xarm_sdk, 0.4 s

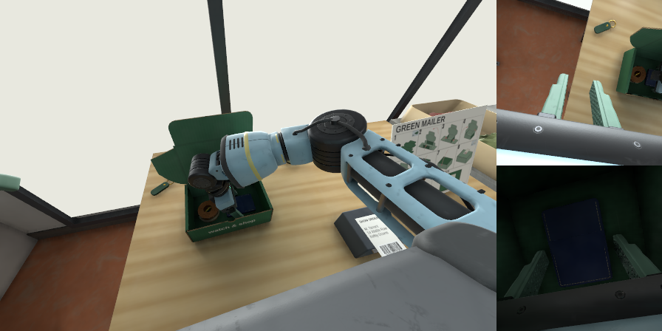R 491 -64 18, 0 -37 -93, -100 0 0, 86. L 415 287 344, 44 0 -90, 0 -100 0, 30. Base. Head -15 46. Camera 186 -21 526, 67 -19 -72, -27 -96 0
right.set_servo_cartesian([491.4, -63.6, 18.0, -179.8, -21.5, -90.1])
right.set_gripper_position(665)
left.set_servo_cartesian([414.6, 286.9, 343.6, -179.8, -26.0, -0.2])
left.set_gripper_position(232)
base.move(0.0, 0.0, 0.0)
head.move(-15.4, 45.8)

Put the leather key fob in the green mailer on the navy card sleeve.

right.set_servo_cartesian([490.0, -67.6, 73.4, -179.7, -21.5, -90.1])
left.set_servo_cartesian([434.7, 287.9, 323.2, -182.3, -24.6, 10.4])
base.move(0.0, 0.1, 0.0)
